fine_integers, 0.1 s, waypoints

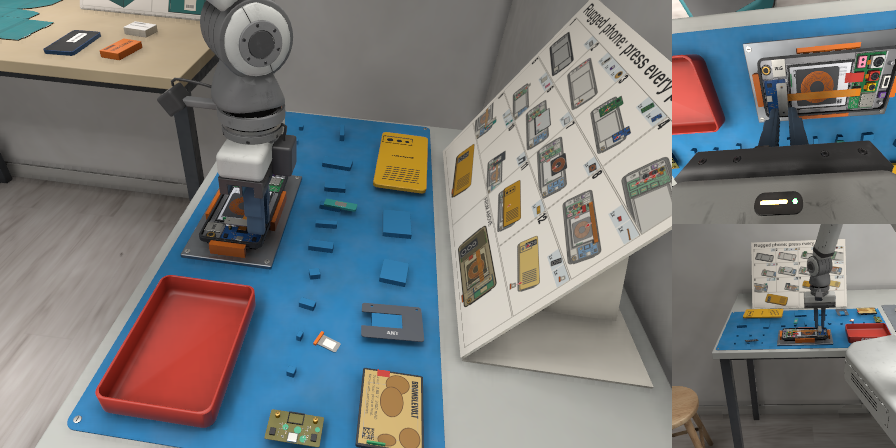R 505 142 41, 0 -1 -100, 30 95 -1, 11. Camera 502 -311 407, 17 75 -64, 98 -18 5
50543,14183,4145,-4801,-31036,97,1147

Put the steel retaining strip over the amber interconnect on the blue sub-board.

50685,14131,3800,-4466,-30996,37,763
